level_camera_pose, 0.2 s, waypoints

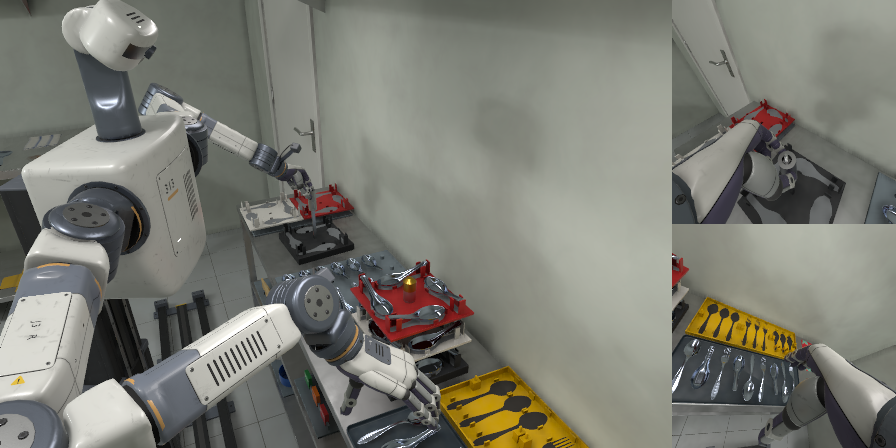R 44 557 493, 0 100 0, 100 0 -4, 96, tips 15 -12 123, 21 106 124, 4 106 125, -13 107 122, -28 104 102. L -120 651 1477, 49 87 -8, -18 0 -98, 11, tips 15 -29 124, 15 -66 125, 7 -45 63, -10 -43 56, -22 -42 50. Base. Camera 847, -3 46 89, 100 5 0
R511639373500600500600500496096t500500500i500500500m500500500r500500500l500500500 L470663619549587492482500402011t500500500i500500500m500500500r500500500l500500500 B500500500

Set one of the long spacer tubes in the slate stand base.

L470674619549587492482500402000t501493498i501507498m500500501l500500501
